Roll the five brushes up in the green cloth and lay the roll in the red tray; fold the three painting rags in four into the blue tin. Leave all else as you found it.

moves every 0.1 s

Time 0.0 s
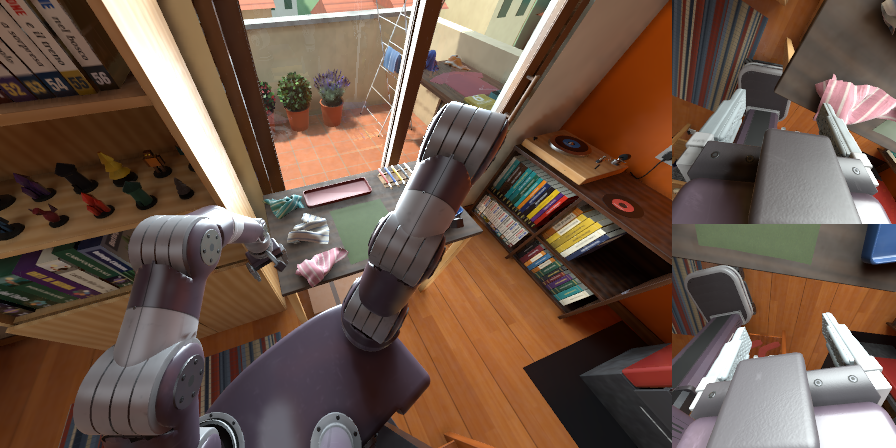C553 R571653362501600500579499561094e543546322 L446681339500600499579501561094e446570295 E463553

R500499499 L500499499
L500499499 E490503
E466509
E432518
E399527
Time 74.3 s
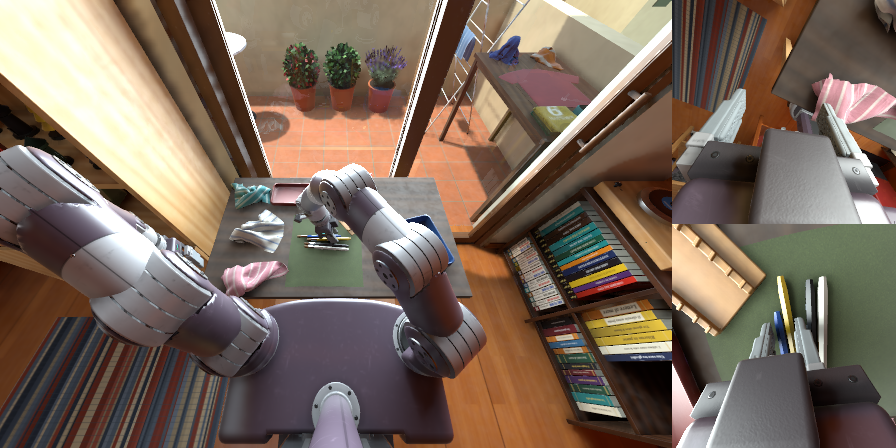C557 R500690360533594500501500400028e508583324 L387663316500600500595500531094e420549292 E500557

hold
R501493499
R501486499
R500483499
R500483499
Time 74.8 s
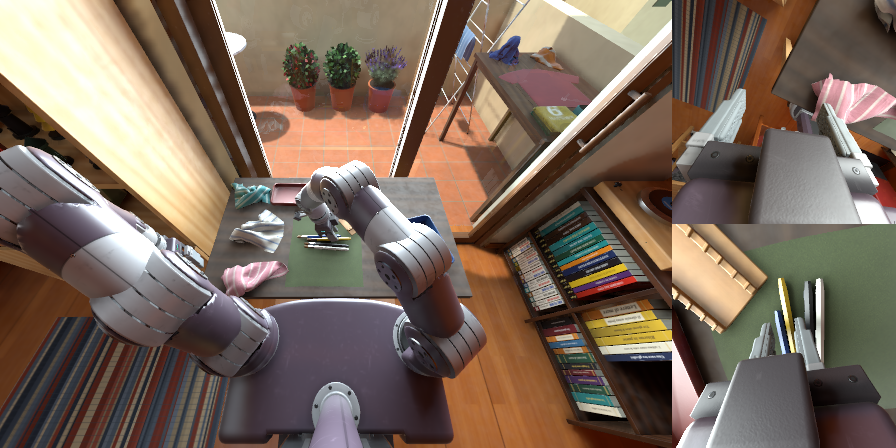C557 R500686360533595501501500400028e508580323 L387663316500600500595500531094e420549292 E500557

R501485499
R501486500
R501490500
R501494499
hold
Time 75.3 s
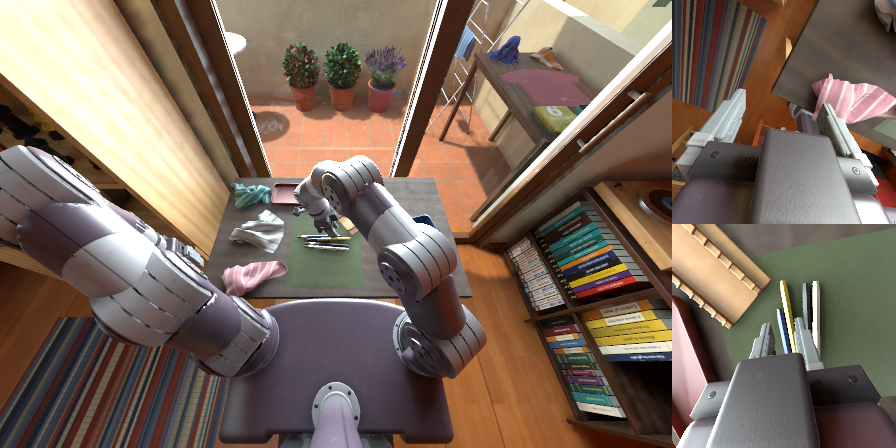C557 R500680360533594501501500400028e509576321 L387663316500600500595500531094e420549292 E500557

hold
hold
R511499507499494503500
R522499514498488506500
R528500517498485508500
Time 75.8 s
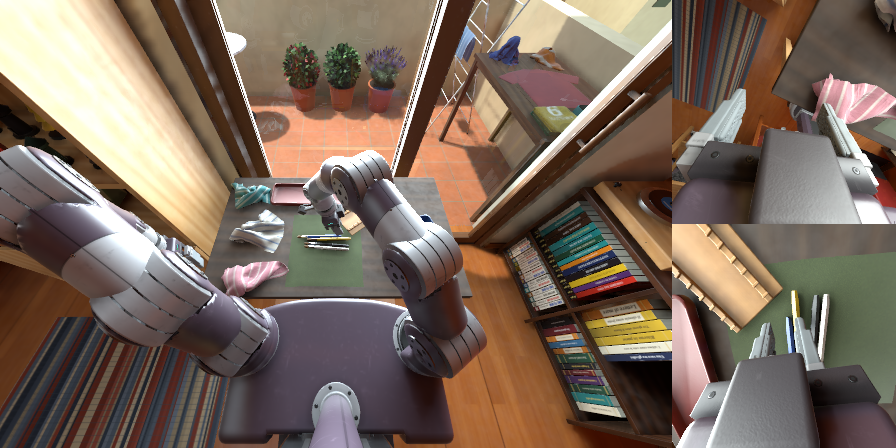C557 R506680364528596502512498401028e513574323 L387663316500600500595500531094e420549292 E500557

R528500517498484508500
R527499517497484508500
R526499517497485507500
R526499517498485507500
R527499516498484507500
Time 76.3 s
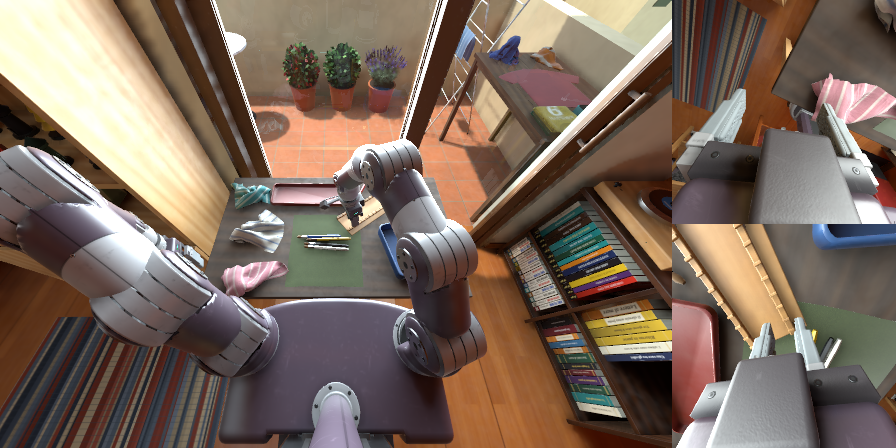C557 R519680373513599503540497408028e526572328 L387663316500600500595500531094e420549292 E500557

R527499516498484508500
R526499516498485507500
R524499515498486507500
R521499512498487506500
R515499509499491504500
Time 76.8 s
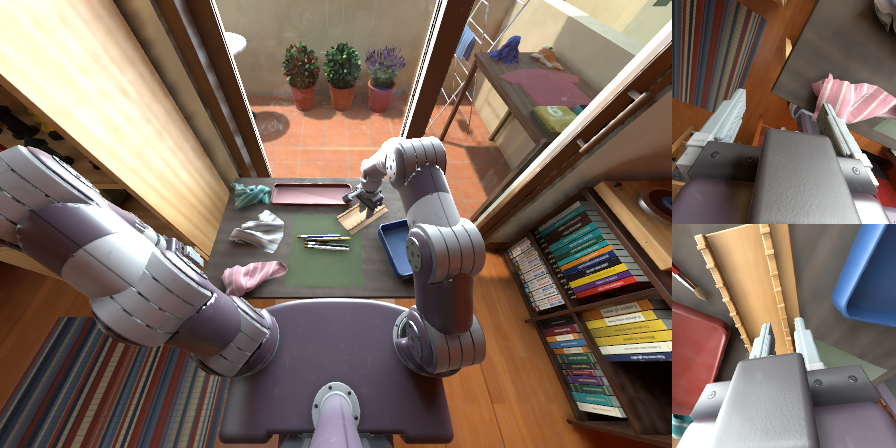C557 R531680381501600500562500421028e538573332 L386663316500600500595500531094e419549292 E500557

R509499504499495502500
R504499501
hold
hold
R501505499
R502510500500501500500
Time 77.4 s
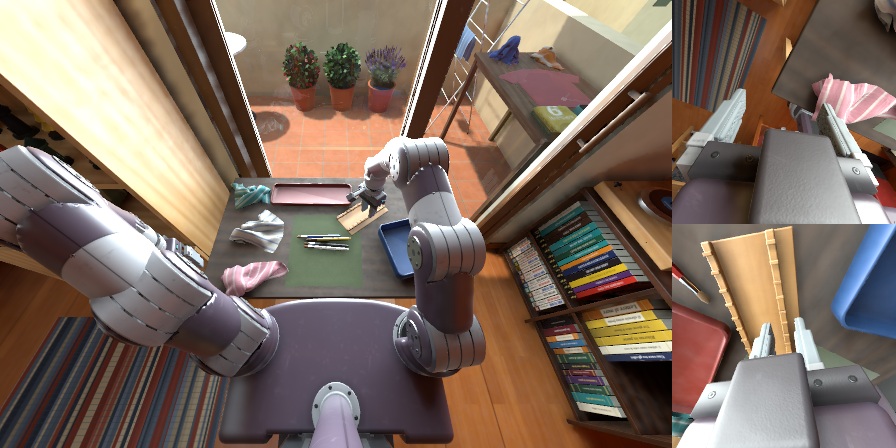C557 R532681382500600500564500423028e540575334 L386663316500600500595500531094e419549292 E500557

R502512500500502500500
R502511500501502500500
R502510500501502500500
R502510499500502500500
R501508499
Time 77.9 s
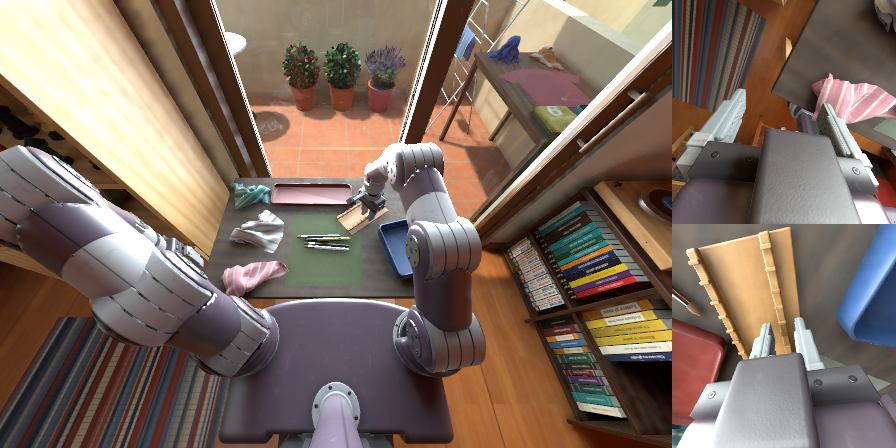C557 R533687383500600500561500421028e540579336 L386663316500600500595500531094e419549292 E500557

R501505499
R501504499
R501503499
R501503499
R501503500
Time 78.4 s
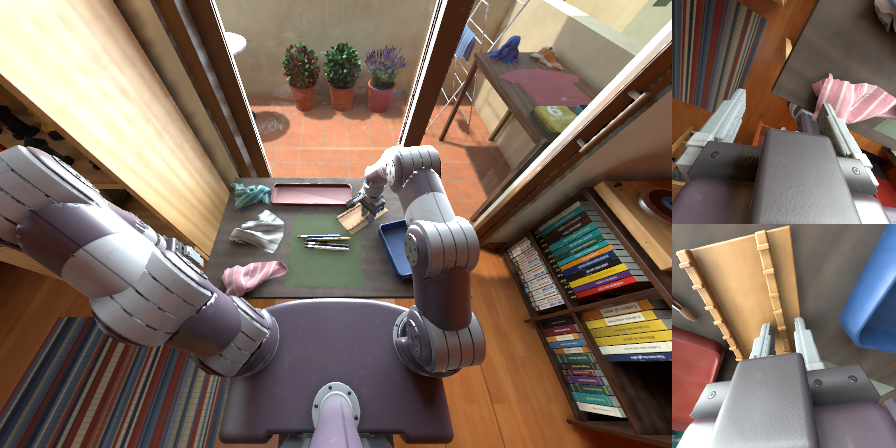C557 R533690382500600500561500421028e540581336 L386663316500600500595500531094e419549292 E500557

hold
hold
hold
hold
R500499499500500500491
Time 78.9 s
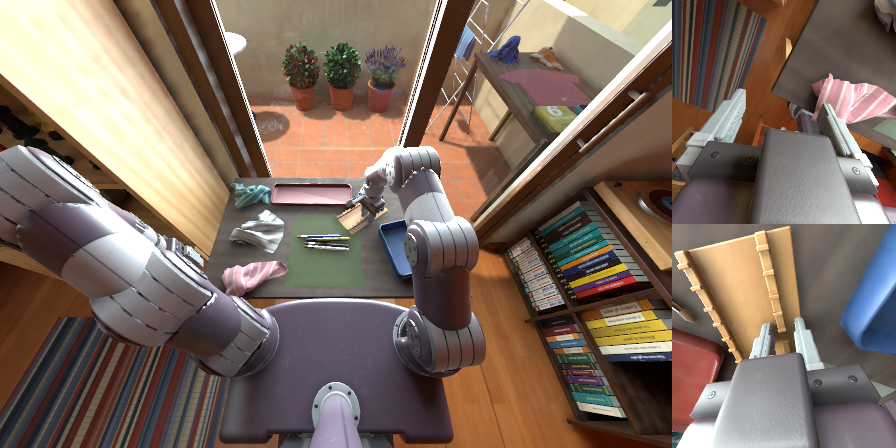C557 R533690383500600500561500421028e540582337 L386663316500600500595500531094e419549292 E500557

hold
R501500499500500500491
hold
R501499499501501500495
hold
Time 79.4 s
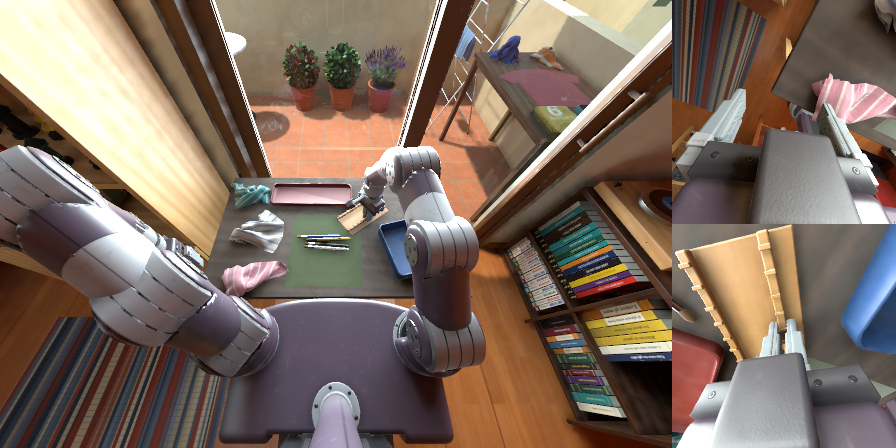C557 R533690383500600500560500420010e540581336 L386663316500600500595500531094e419549292 E500557

R501499499500500500500
hold
R501500499500500500496
hold
hold
R501494499
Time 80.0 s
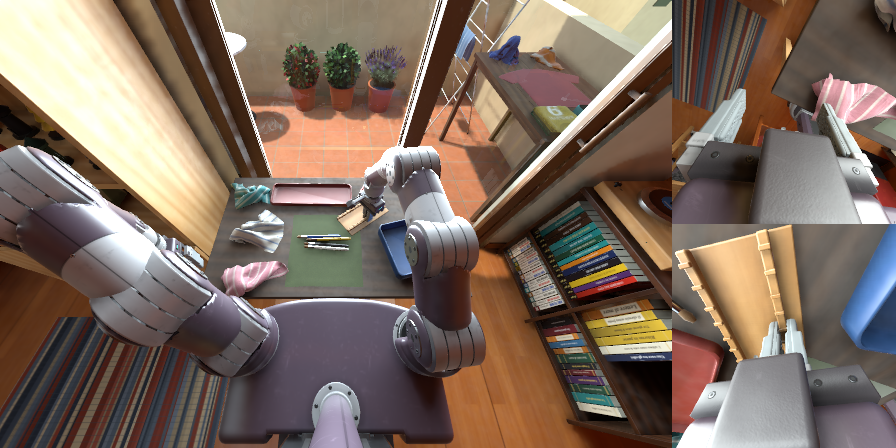C557 R533690382500600500560500420010e540581336 L386663316500600500595500531094e419549292 E500557

R501490499
R500487500
R500487499
R501486499
R501487499
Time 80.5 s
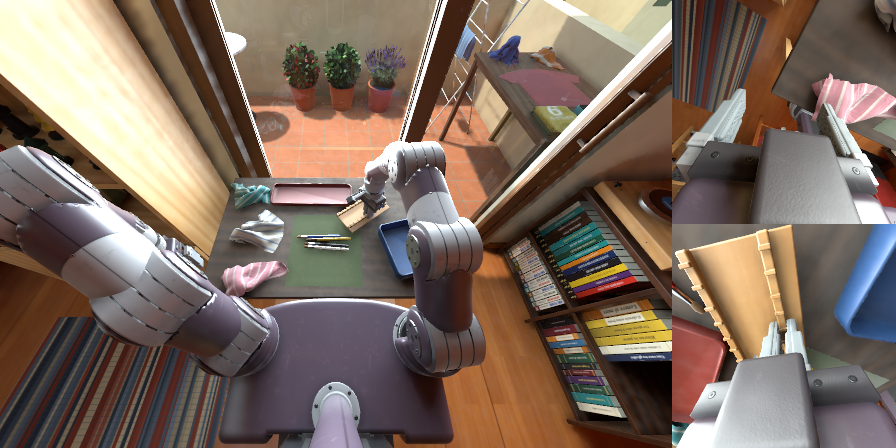C557 R533684382500600500561500420010e540577335 L386663316500600500595500531094e419549292 E500557

R501487500
R501488500
R501492499
hold
hold
hold
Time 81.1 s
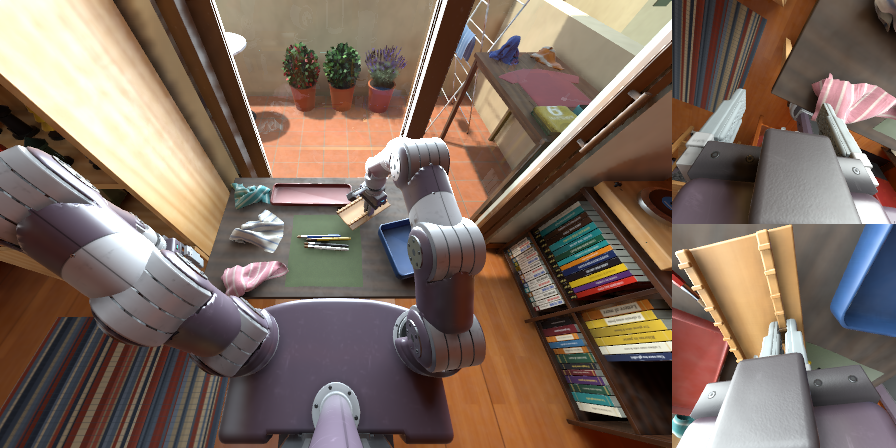C557 R533680383500600500560500420010e540574333 L386663316500600500595500531094e419549292 E500557

R508499505501504501500
R516499511501509501500
R521499514501511501500
R521500514501511500500
R520499514502512500500
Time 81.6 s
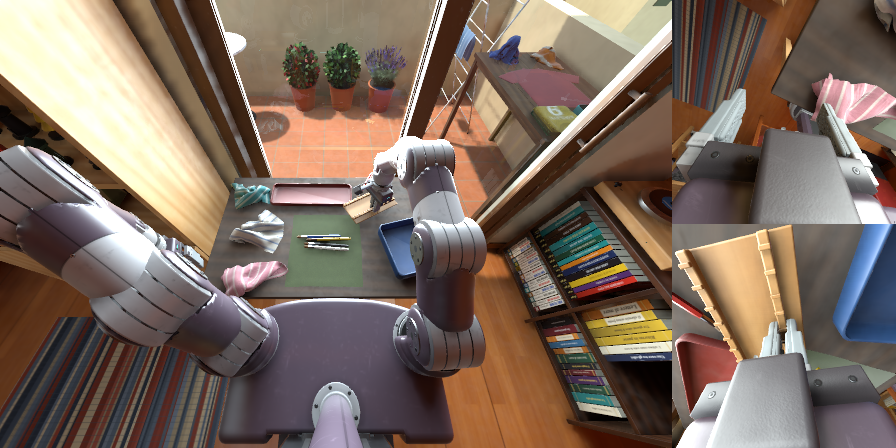C557 R540680388499600501548501413010e545577336 L386663316500600500595500531094e419549292 E500557

R520499513502512500500
R520499513502511501500
R520500514502510501500
R519501513501510500500
R517502511501509500500
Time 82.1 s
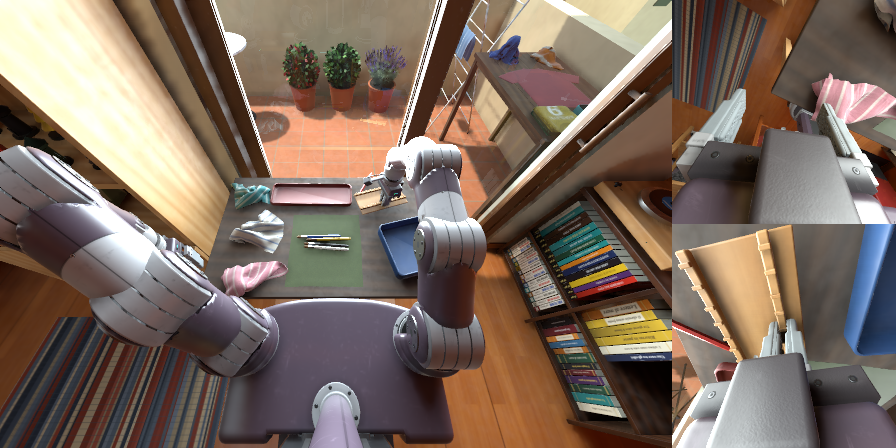C557 R550681395499600503530503405010e550582338 L386663316500600500595500531094e419549292 E500557

R517502510502509500500
R516503509502509500500
R516503510502508500500
R516504510501508500500
R516503510501508500500
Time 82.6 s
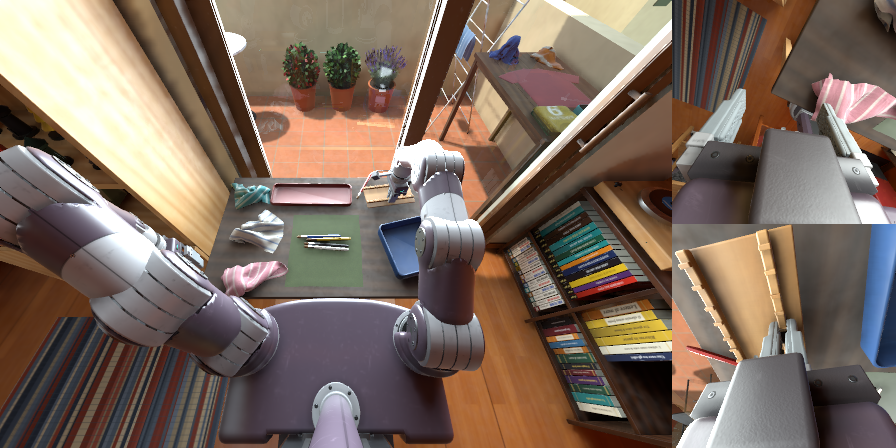C557 R559683401499600505514506401010e555587341 L386663316500600500595500531094e419549292 E500557

R517503509501508500500
R515502509502508500500
R513502508501507500500
R509501506501505500500
R505501503501503500500
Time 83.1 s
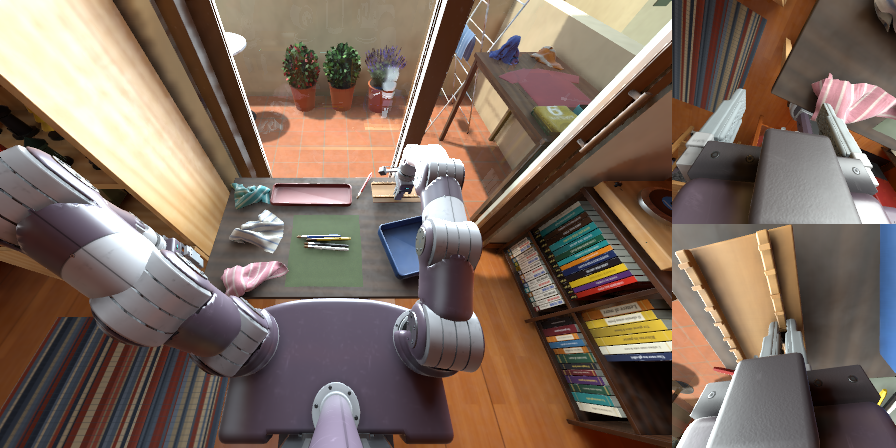C557 R566685406500600507501507400010e559593342 L386663315500600500595500531094e419549292 E500557

R502500500
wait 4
R500499499
hold
hold
R500502500
R500505500499500500500
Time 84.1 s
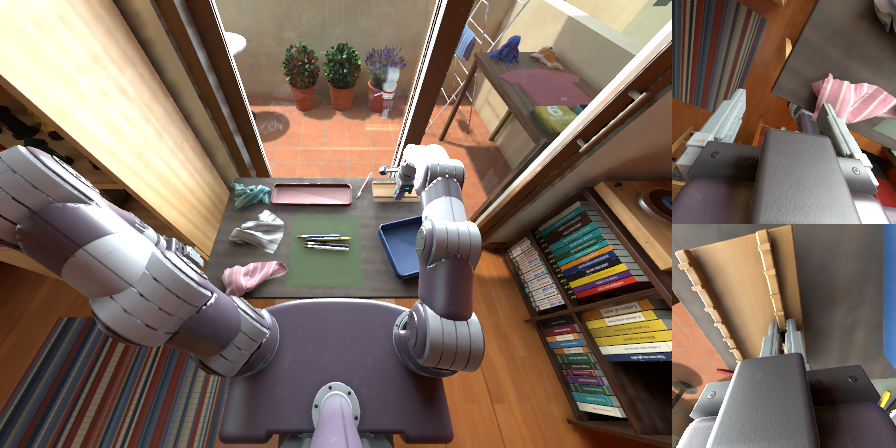C557 R566685406500600507501507400010e559594342 L386663316500600500595500531094e419549292 E500557

R500507500
R500507501
R500505501500500500500
R501503500
R501502499
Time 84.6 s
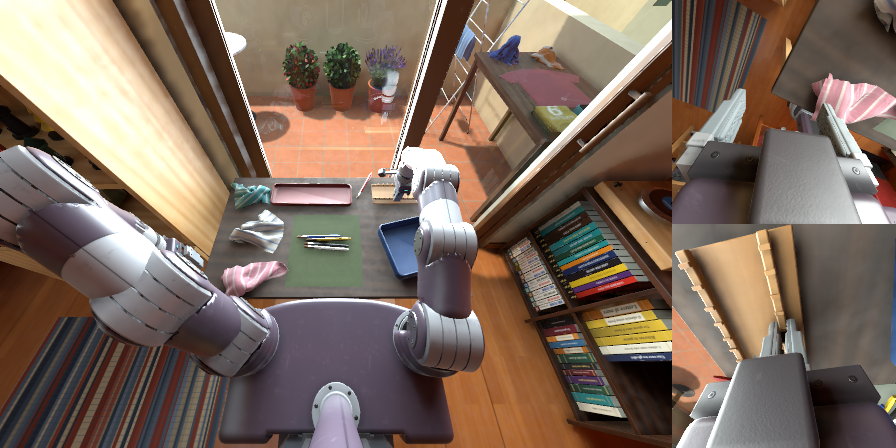C557 R566689407500600506501506400010e559598343 L386663315500600500595500531094e419549291 E500557

R501502499
hold
R500499499
hold
hold
R500499499500500500516
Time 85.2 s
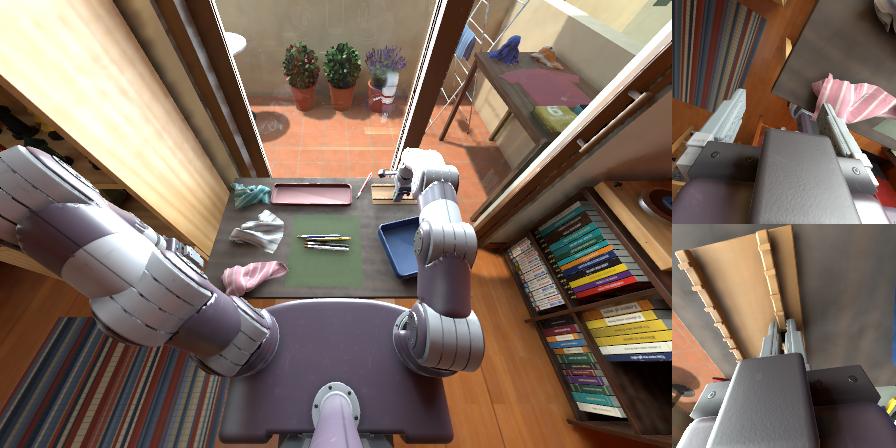C557 R566690407500600506501506400010e559599343 L386663315500600500595500531094e419549292 E500557

hold
hold
hold
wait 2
R501493499
R501486499
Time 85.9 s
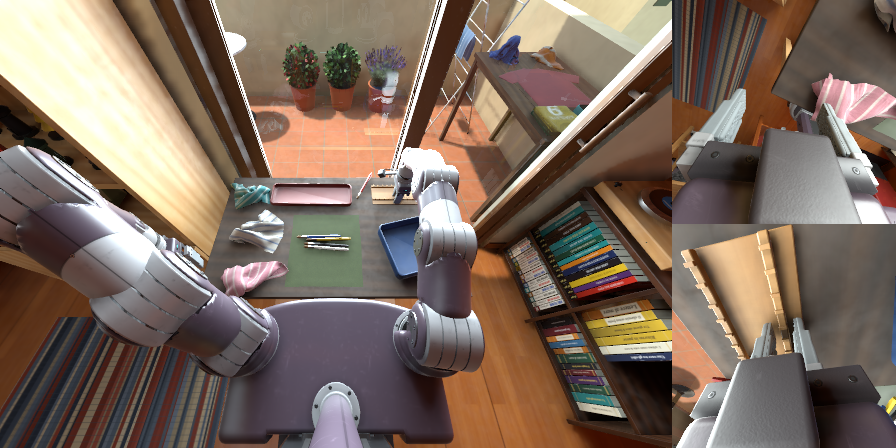C557 R566689407500600506501506400026e559598343 L386663315500600500595500531094e419549292 E500557

R501483499
R500483499
R499485500500499500500
R497486501500497499500
R492491502501492498500
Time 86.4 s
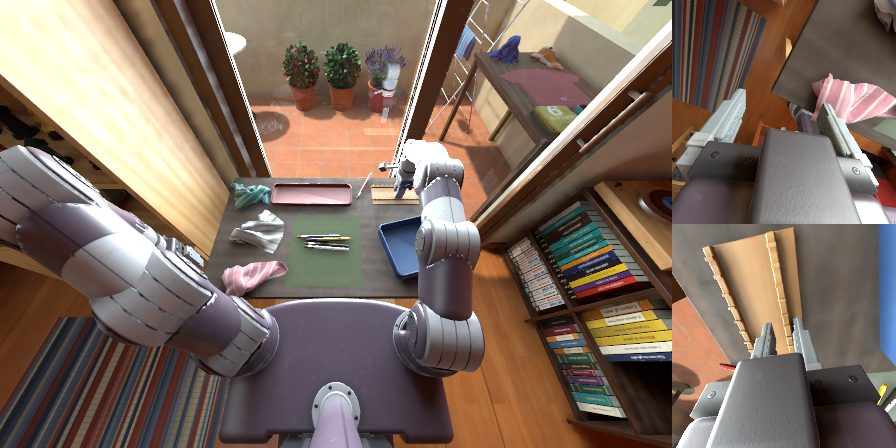C557 R565681407500600506502506400026e558593342 L386663316500600500595500531094e419549292 E500557

R487495503502488497500
R484498504502486497500
R483499506503484497500
R483500507503483496500
R482500507503483496500
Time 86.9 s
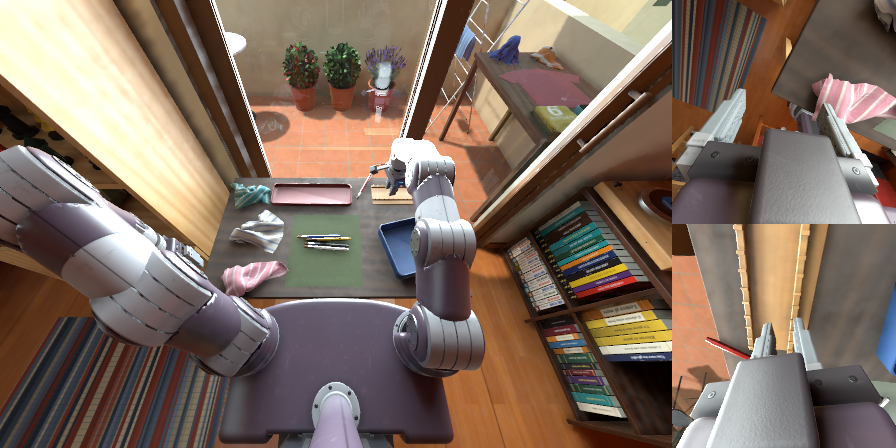C557 R557680410504599510529509405026e552592343 L386663316500600500595500531094e419549292 E500557

R482499506503483496500
R481499506502483496500
R482499506502483496500
R482500507503483497500
R482500506503484497500
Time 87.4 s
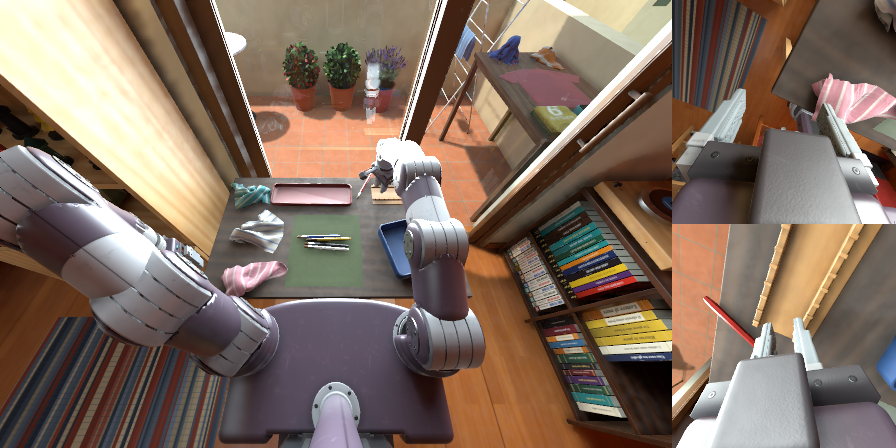C557 R547680414508598517557509419026e546593343 L386663316500600500595500531094e419549292 E500557

R482500506503484496500
R482500506503483496500
R482500507503483496500
R482499507503483496500
R482499507503484497500
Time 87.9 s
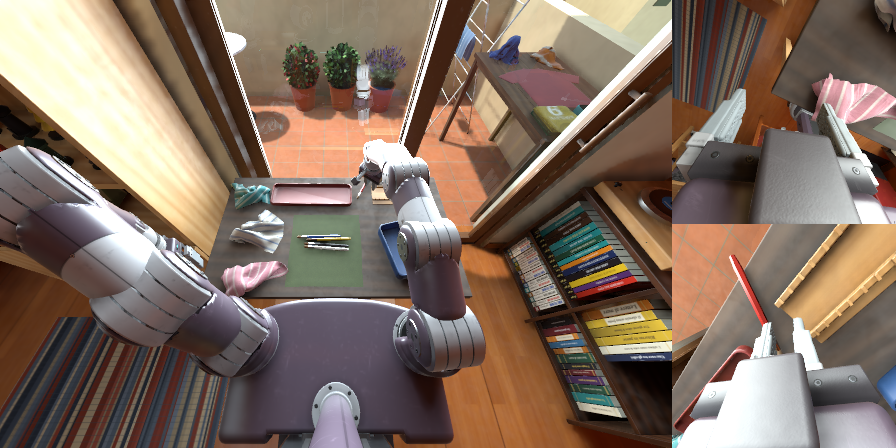C557 R537681418509597524580508440026e540594343 L386663316500600500595500531094e419549292 E500557

R483499506502485497500
R485500505502486497500
R490499503502490498500
R495499501501495499500
hold
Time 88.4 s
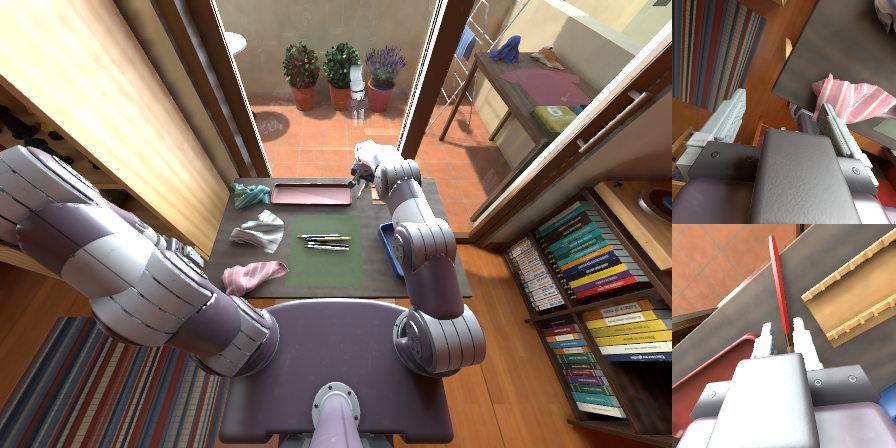C557 R530681421508596528590505458026e537596343 L386663316500600500595500531094e420549292 E500557

R500499499
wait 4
R502499499
hold
hold
hold
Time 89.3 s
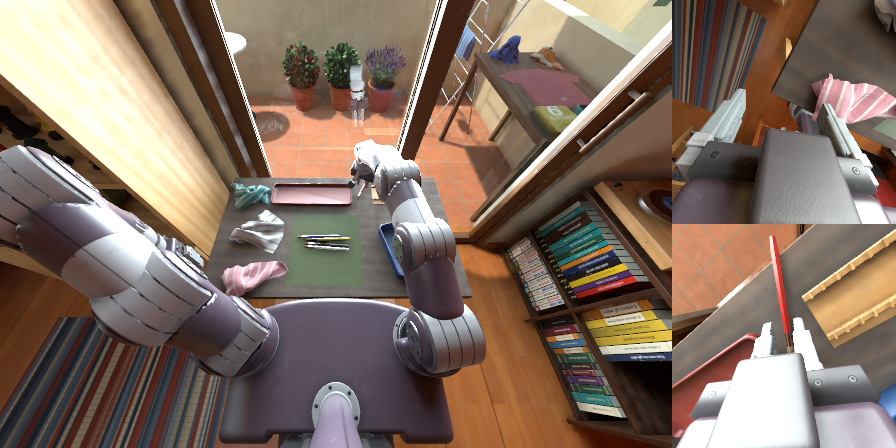C557 R530681421508596528590505458026e536596343 L386663316500600500595500531094e419549292 E500557

R502506501
R502512503499500500500
R503515503
R502513503499501500500
R502510501
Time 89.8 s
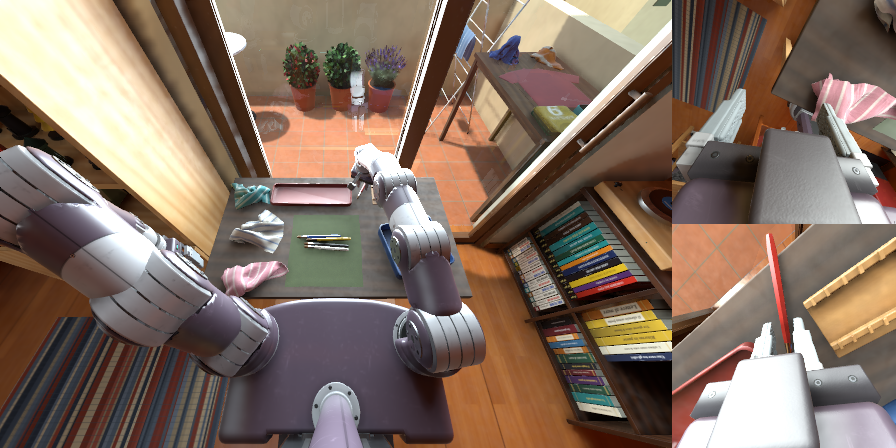C557 R531687422508596526590504457026e537604344 L386663315500600500595500531094e419549291 E500557

R501507501
R501506500
R501506499
R501504499
R501504500
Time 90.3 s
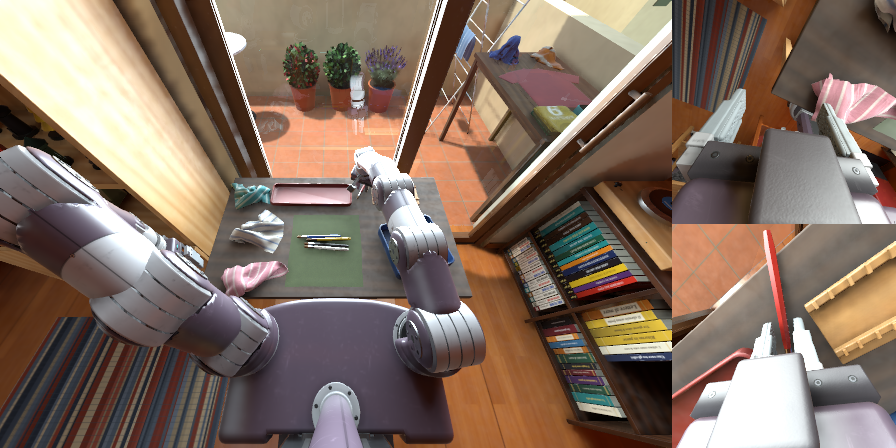C557 R531690423508596527590504457026e537608344 L386663315500600500595500531094e419549292 E500557

hold
hold
hold
R500501499500500500497
hold
R500501499500500500497
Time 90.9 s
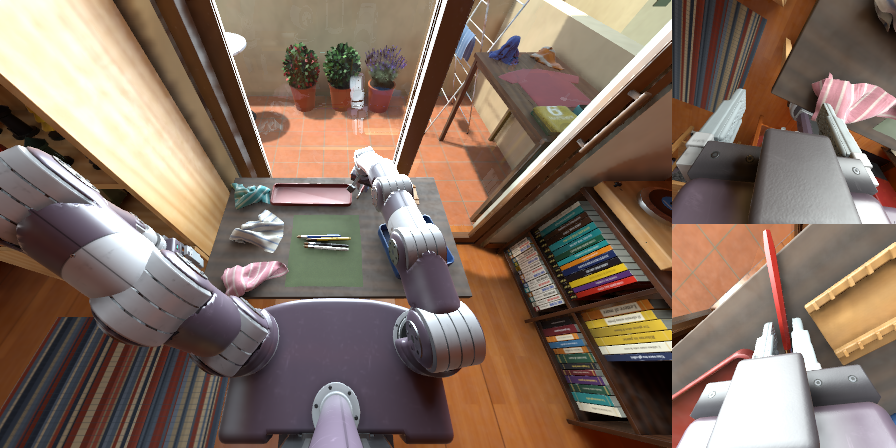C557 R531690423509596526590504457022e536609345 L386663316500600500595500531094e419549292 E500557

R500500499500500500497
hold
R500500499500500501497
hold
R500500499500500500497
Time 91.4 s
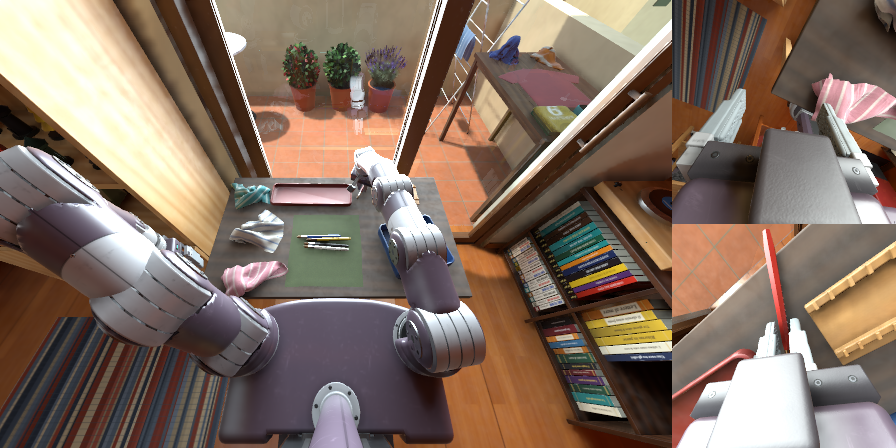C557 R531690423509596526590503457015e537609345 L386663316500600500595500531094e419549292 E500557

hold
R500500499501500500497
hold
R501500499500500501497
hold
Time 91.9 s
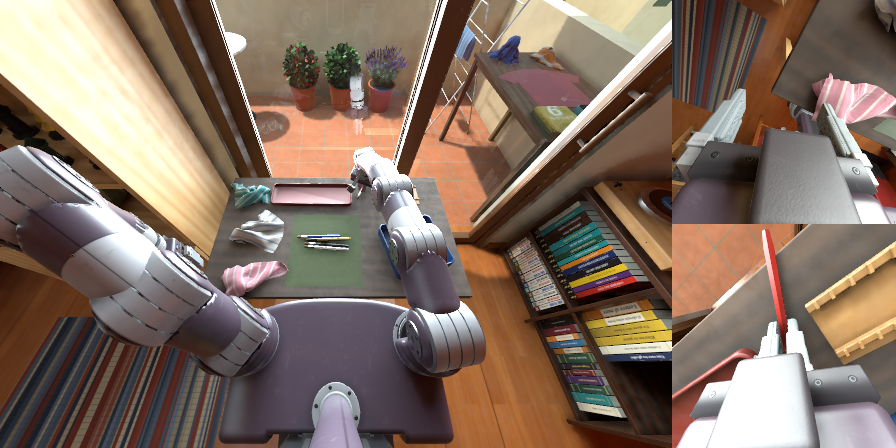C557 R531690423509596526590504457012e537609345 L386663316500600500595500531094e419549292 E500557

hold
hold
hold
R501492498
R501484498
R501478498
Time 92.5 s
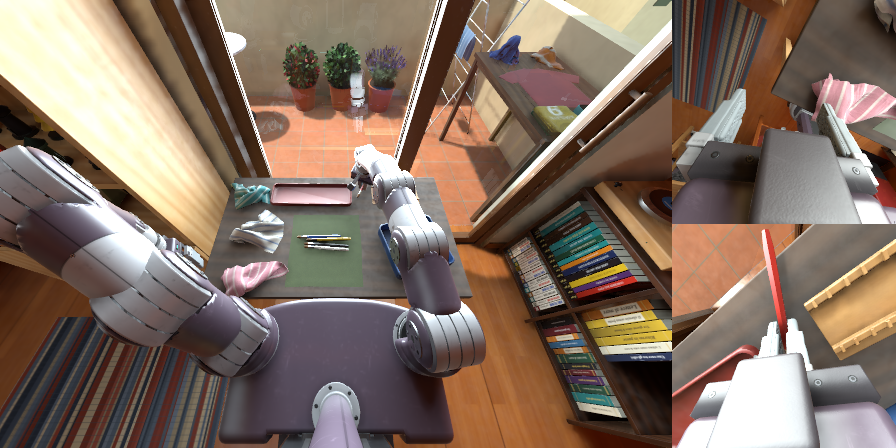C557 R531687423508596526590504457012e537606344 L386663315500600499595500531094e419549291 E500557

R500479496
R499480494500501500500
R497482492500503500500
R492486486500507499500
R487491479500511499500
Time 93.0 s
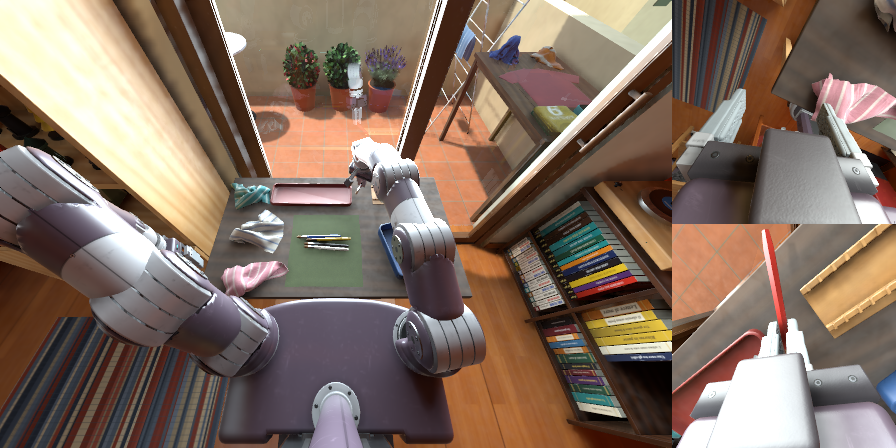C557 R528678418511596526587503451012e535595342 L386663315500600499595500531094e419549291 E500557

R484493474499514500500
R482495472499516500500
R481496471499516500500
R480496471499516499500
R481495471499516499500
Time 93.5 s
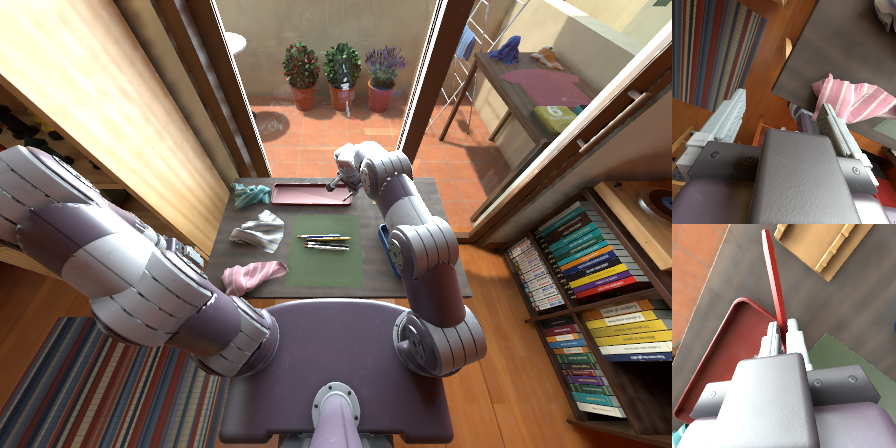C557 R518676404518596521570503428012e527585336 L387663316500600499595500531094e419549292 E500557

R481496471500516500500
R480497470499517500500
R479499470499517500500
R478502470499517500500e482495493 Le500501500
R476506470499517500500
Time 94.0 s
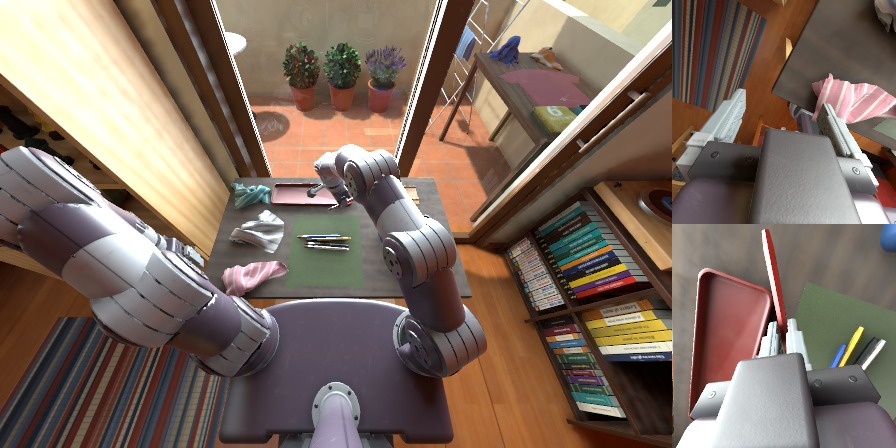C557 R507676389524596514545502411012e519581331 L387663316500600500595500531094e420549292 E500557

R475509470499518500500
R475510470499518500500 L501499499
R474510470499518500500
R475510470499518500500
R476509473500516500500
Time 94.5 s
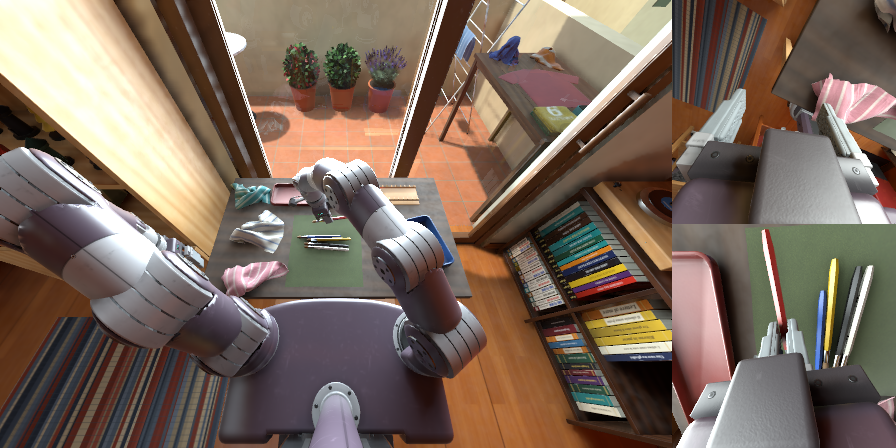C557 R493682374527596505514501401012e509583327 L387663316500600500595500531094e420549292 E500557

R479508476500514500500
R486506483499510500500
R493503490499506500500
hold
R500499498
hold
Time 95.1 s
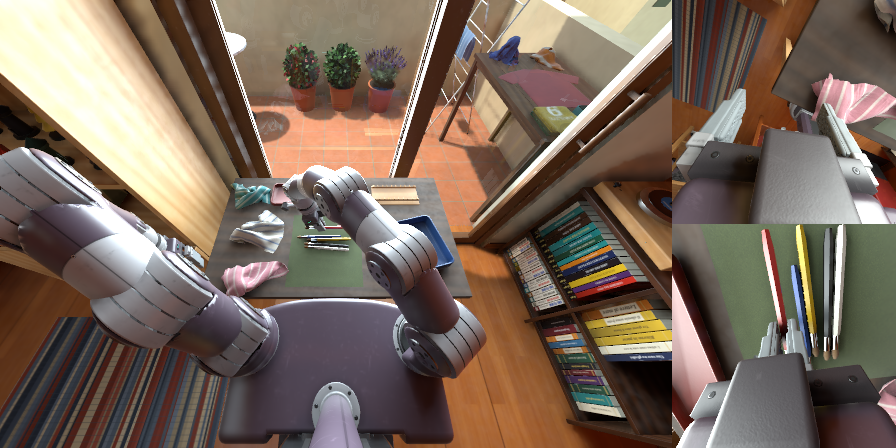C557 R488685367528596500501500400012e504586325 L387663316500600500595500531094e420549292 E500557

hold
R501505499
R502510499501500501500
R502512499
R502510498502500500500
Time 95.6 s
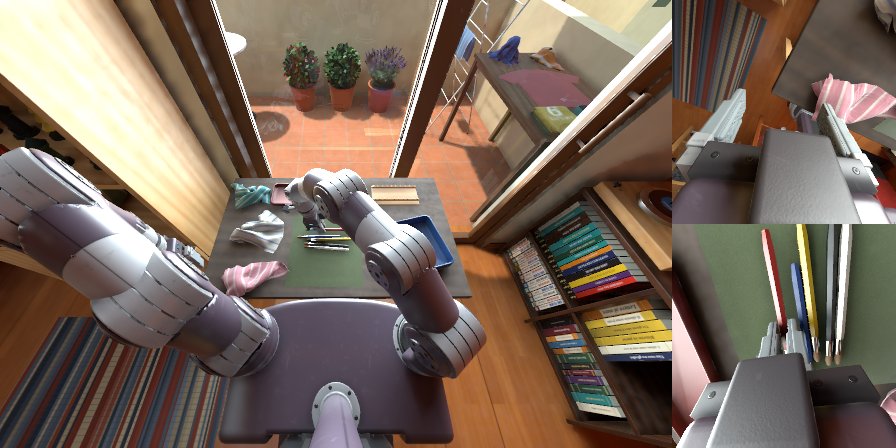C557 R488689367527596501501501400012e504588325 L387663316500600500595500531094e420549292 E500557

R502507497
R501504496
R501502496
R501501495
R501500495
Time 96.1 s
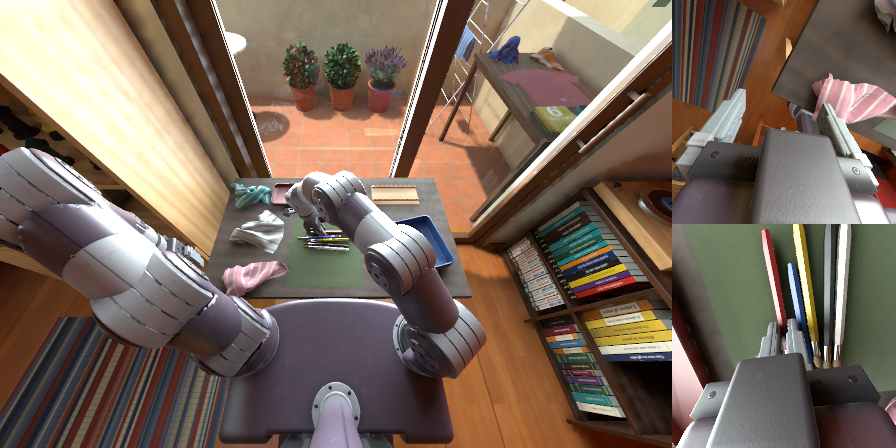C557 R488691366528596502501502400012e504589325 L387663316500600500595500531094e420549292 E500557

R501499495
R501499495
R501499495
hold
hold
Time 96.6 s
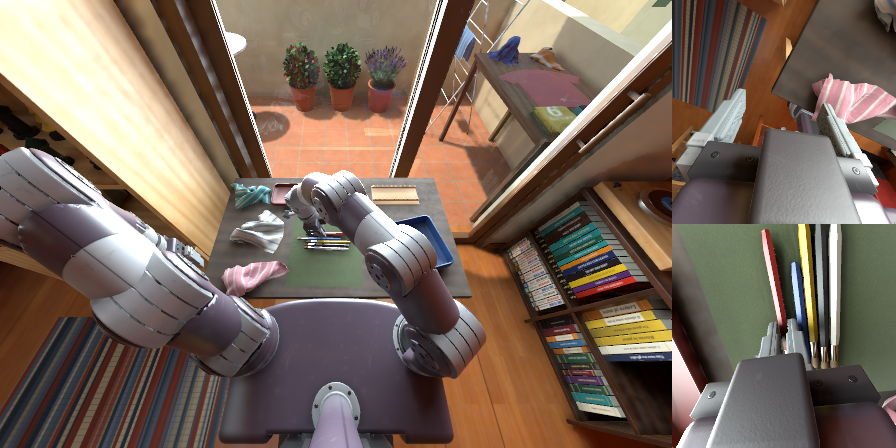C557 R488691364528596502501502400012e503588324 L387663316500600500595500531094e420549292 E500557

hold
R501499499500500500506
hold
hold
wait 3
R501495499
